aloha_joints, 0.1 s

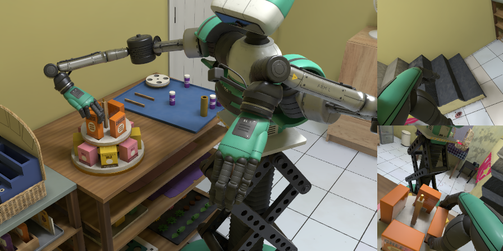R joints 77 40 -77 42 108 -116 -114, 464 -355 960, -25 -10 -96, -55 83 6, 57, tips 15 11 125, 24 83 125, 6 84 125, -10 43 56, -22 42 51. L joints 59 109 -28 115 85 -88 48, 358 490 1248, -1 0 -100, -81 -59 1, 96, tips 15 12 123, 21 -106 124, 4 -106 125, -13 -107 122, -28 -104 102. Torso joints 323. Base. Camera 685 1036 1753, -34 -79 -52, -92 39 2
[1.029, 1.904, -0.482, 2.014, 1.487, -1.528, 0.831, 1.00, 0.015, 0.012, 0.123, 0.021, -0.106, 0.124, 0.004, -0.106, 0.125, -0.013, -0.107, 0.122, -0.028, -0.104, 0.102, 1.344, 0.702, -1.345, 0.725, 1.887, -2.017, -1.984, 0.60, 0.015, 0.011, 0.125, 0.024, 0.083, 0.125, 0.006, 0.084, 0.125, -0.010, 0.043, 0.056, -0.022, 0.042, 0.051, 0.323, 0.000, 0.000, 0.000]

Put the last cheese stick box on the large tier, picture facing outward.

[1.030, 1.905, -0.482, 2.015, 1.488, -1.529, 0.832, 1.00, 0.015, 0.012, 0.123, 0.021, -0.106, 0.124, 0.004, -0.106, 0.125, -0.013, -0.107, 0.122, -0.028, -0.104, 0.102, 1.355, 0.635, -1.379, 0.673, 1.839, -2.023, -1.944, 0.44, 0.016, 0.025, 0.123, 0.023, 0.076, 0.125, 0.006, 0.079, 0.125, -0.010, 0.043, 0.056, -0.021, 0.041, 0.052, 0.323, 0.000, 0.000, 0.000]
